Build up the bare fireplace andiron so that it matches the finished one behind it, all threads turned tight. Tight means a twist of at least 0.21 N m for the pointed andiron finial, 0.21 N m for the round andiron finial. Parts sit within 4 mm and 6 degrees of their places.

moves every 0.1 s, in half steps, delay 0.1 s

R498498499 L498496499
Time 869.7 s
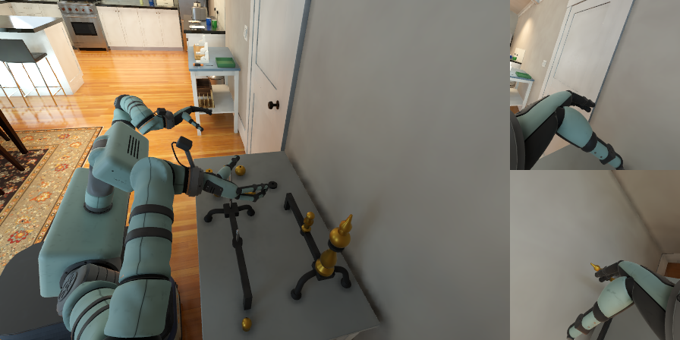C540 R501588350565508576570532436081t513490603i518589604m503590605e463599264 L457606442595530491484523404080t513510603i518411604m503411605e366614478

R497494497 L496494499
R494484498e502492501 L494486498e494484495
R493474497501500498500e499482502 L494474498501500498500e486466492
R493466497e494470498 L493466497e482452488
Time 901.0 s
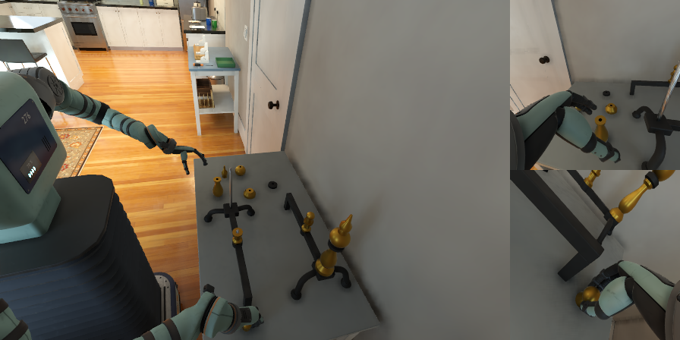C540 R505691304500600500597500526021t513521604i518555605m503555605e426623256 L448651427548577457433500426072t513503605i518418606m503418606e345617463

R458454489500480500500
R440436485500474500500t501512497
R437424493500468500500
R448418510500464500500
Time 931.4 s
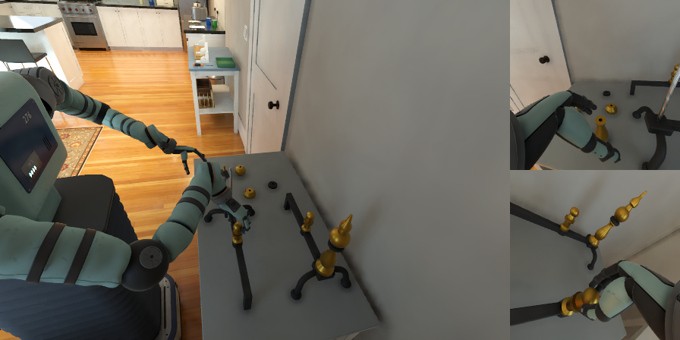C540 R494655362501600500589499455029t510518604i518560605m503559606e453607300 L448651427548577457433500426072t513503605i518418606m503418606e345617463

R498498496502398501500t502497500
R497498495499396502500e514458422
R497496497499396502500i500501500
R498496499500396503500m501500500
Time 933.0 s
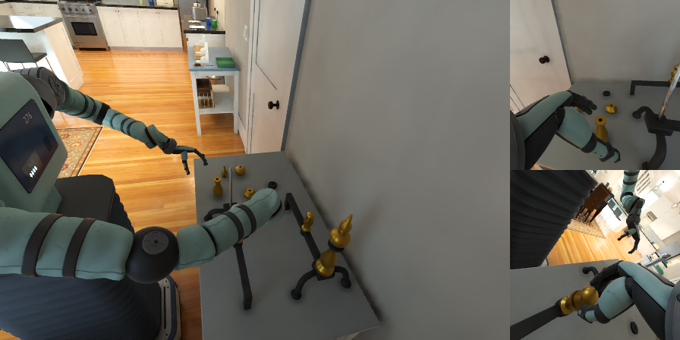C540 R494655362500600501430499572038t512514604i518564605m504565605e460593300 L448651427548577457433500426072t513503605i518418606m503418606e345617463

hold
hold
Rt500502500i500497500m500498500
Rt500505500i500495500m500496500
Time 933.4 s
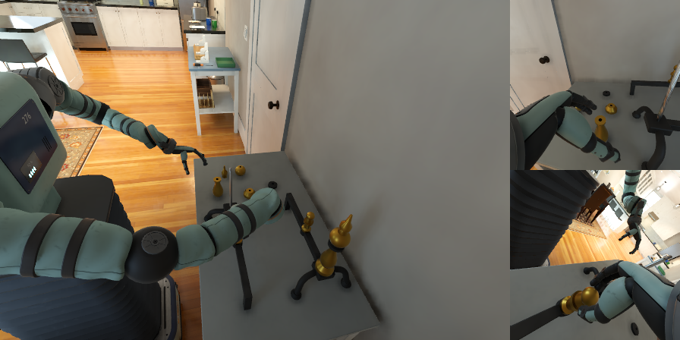C540 R494655361500600500431500572038t512514604i518564605m504565605e460593300 L448651427548577457433500426072t513503605i518418606m503418606e345617463

R498496499498502499500i500495500m500496500
R498496499500504500500t500504500i500495500m500496500
R498496499500504500500t500503500i500495500m500496500
R498498499500506500500t500501500i500495500m500496500
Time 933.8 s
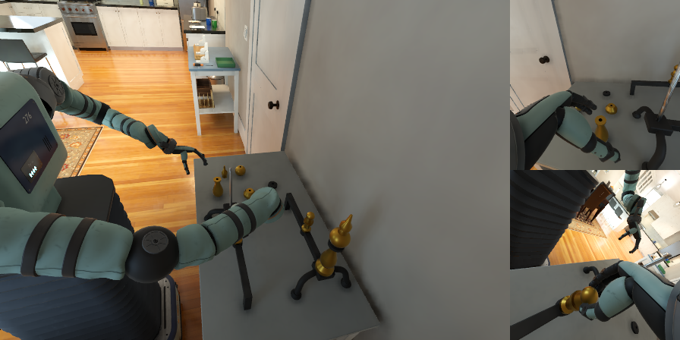C540 R494655362500600500432500573029t512518604i518559605m504560605e460593300 L448651427548577457433500426072t513503605i518418606m503418606e345617463

R500498497500512500500t500498500i500500499m500496500
R498498496500522500500m500496500
R498498496500542500500t501500500i500498499m499500500
R500498497500562500500t501507499i500494499m500499499e500496433
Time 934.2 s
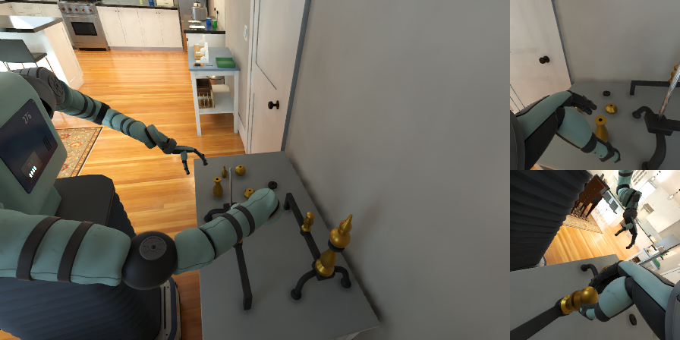C540 R494655362500600500439500579028t512517604i518558605m504556605e460594296 L448651427548577457433500426072t513503605i518418606m503418606e345617463

R500496497501582498500t501513498i500490499m500497499
R498498496501594498500t501517496i499488497m500496498
R498498496501594498500m500496499
R498498499500588500500t502515496i499487496m500495498
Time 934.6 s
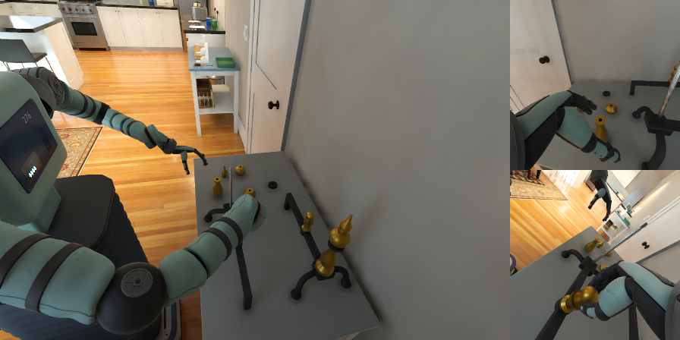C540 R494655361500600498502502600023t512521604i518557605m503556605e460589278 L448651427548577457433500426072t513503605i518418606m503418606e345617463

R496498499502586501500e499492482
R496498499503588500500
R498498499501592498500t504514497
R498496499501598498500
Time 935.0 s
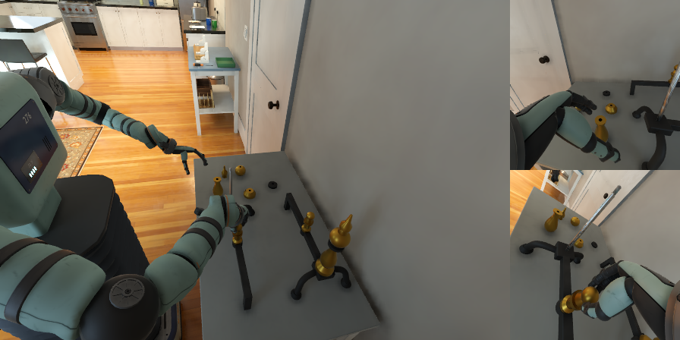C540 R494655362499600499563502578023t510521604i518556605m503556605e459591276 L448651427548577457433500426072t513503605i518418606m503418606e345617463

R497496500501602496500
R499496502500602497500
R499498502500602497500
R497498500498602499500t505515496m500496499
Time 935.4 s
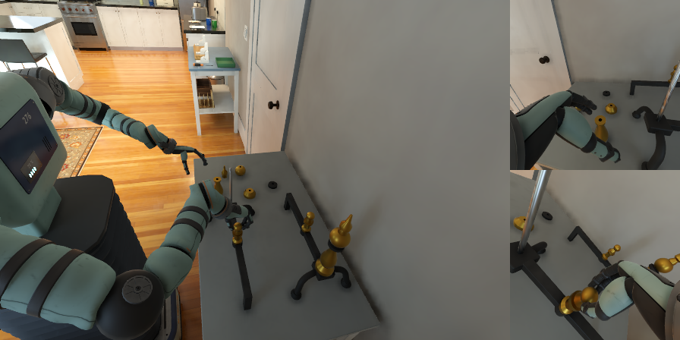C540 R494655362499600500599501512023t511520604i518556605m503555604e457600288 L448651427548577457433500426072t513503605i518418606m503418606e345617463

R498498499498602499500
R500498500498602499500
R497498500497582497500e480510582
R497498500497542497500
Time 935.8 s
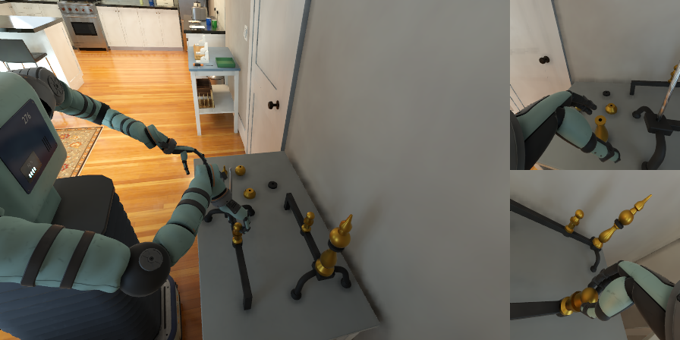C540 R494655361500600501585501447023t511520604i518555605m503555605e454605302 L448651427548577457433500426072t513503605i518418606m503418606e345617463

hold
hold
hold
R499498502499498502500t503509498i499493498m500498499
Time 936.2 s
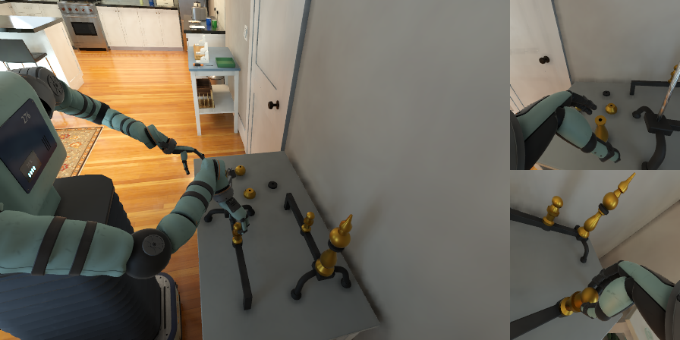C540 R494655361501600500574499433023t511520604i518556605m503555605e453605307 L448651427548577457433500426072t513503605i518418606m503418606e345617463

R499498502499496502500t500501500i500499500m500499500
R497496500500492500500t500499500i500501500m500501500
R497498500500484500500t500498500i500501500m500502500
R497498500499464502500t501498500i500502500m500502500
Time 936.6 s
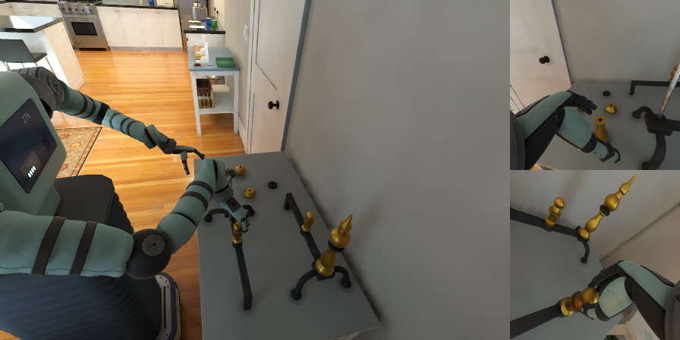C540 R494655362501600500576499435025t511519604i518557606m502556605e453605306 L448651427548577457433500426072t513503605i518418606m503418606e345617463

R498498499499444502500t501497500i500502500m500502500
R497498497502422501500t501495500i500506500m501506500
R497498495502404501500t501497500m501506500
R497496495499396502500e518464414
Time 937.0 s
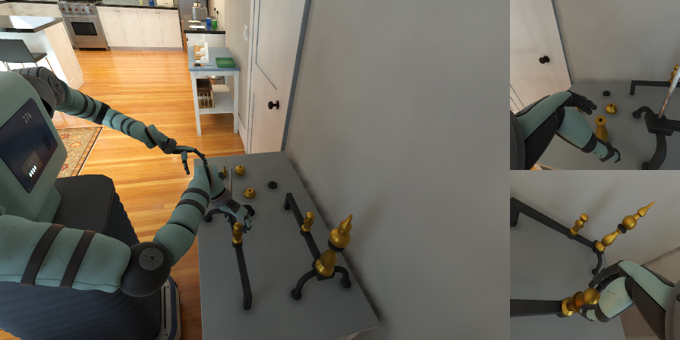C540 R494655362500600500598500479034t512515604i518562606m503562605e456602291 L448651427548576457433500426072t513503605i518418606m503418606e345617463

R498496496499396502500
R498496499502396501500
R498498499503396503500
R498498496500400503500
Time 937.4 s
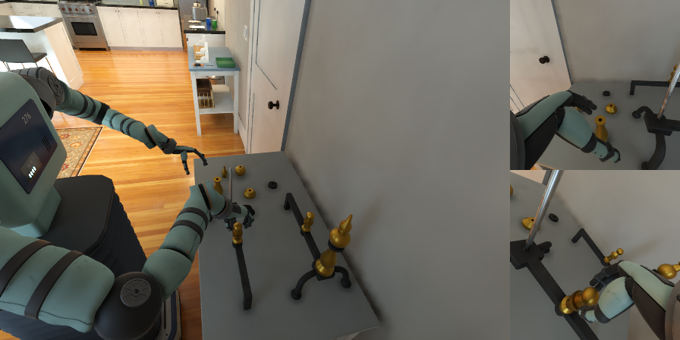C540 R494655362500600499583500555038t512514604i518564606m503565605e458594277 L448651427548577457433500426072t513503605i518418606m503418606e345617463

R500496497500404503500
R503494497502408501500
R504494498502412501500
R501494498502412501500
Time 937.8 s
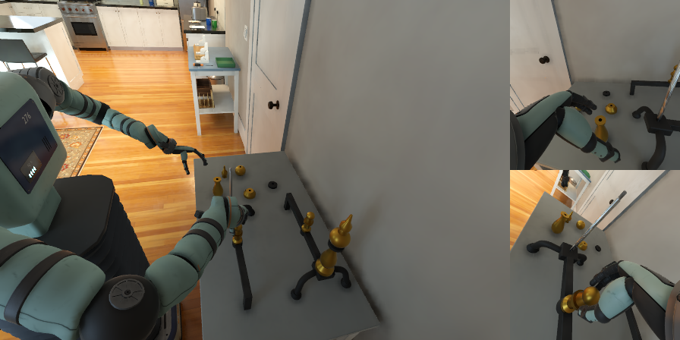C540 R494656361500600498534501594038t512514604i518564606m503565605e460587276 L448651427548577457433500426072t513503605i518418606m503418606e345617463

R498496499502404501500
R498496499502396501500
R497496500502394501500
R496496502502416501500
